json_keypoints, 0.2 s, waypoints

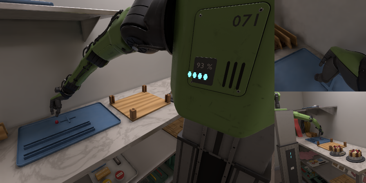R 158 -800 894, 37 6 -93, 18 -98 1, 18, tips 15 23 125, 15 69 126, 6 44 74, -10 40 66. Base. Camera 344 49 1323, -67 -63 -39, -68 74 -3
{"arm": {"points": [113.3, -808.0, 1004.6, 154.9, -781.7, 893.5, 161.7, -819.2, 893.7], "thumb": [14.8, 23.4, 125.0], "index": [14.8, 69.2, 125.8], "middle": [6.1, 43.9, 74.4], "ring": [-10.0, 40.4, 66.2]}, "base": [0.0, 0.0, 0.000]}

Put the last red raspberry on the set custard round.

{"arm": {"points": [113.7, -810.3, 979.8, 155.0, -783.0, 868.8, 161.8, -820.7, 868.7], "thumb": [15.0, 23.4, 124.9], "index": [14.6, 69.6, 125.8], "middle": [5.8, 43.3, 73.7]}}
